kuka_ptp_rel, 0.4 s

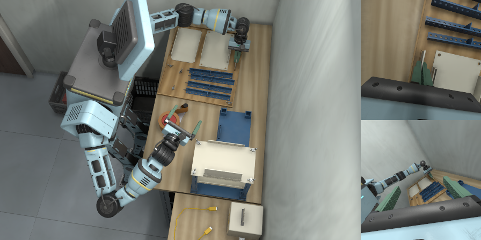R joints 51 54 -26 130 -69 39 -12, 403 -106 345, 24 97 -7, 92 -25 -31, 110. L joints 78 52 -62 56 -87 85 -90, 548 450 50, 1 -34 -94, -100 -2 0, 2. Torso joints 485. Base. Camera 587 -849 1778, -13 44 -89, 97 24 -2

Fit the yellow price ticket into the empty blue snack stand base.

R: PTP_REL {A1 -0.05, A2 0.02, A3 0.05, A4 0.00, A5 0.05, A6 0.00, A7 -0.05}
L: PTP_REL {A1 1.76, A2 1.21, A3 0.35, A4 3.39, A5 0.14, A6 2.12, A7 2.95}
L: GRIP(0.0)
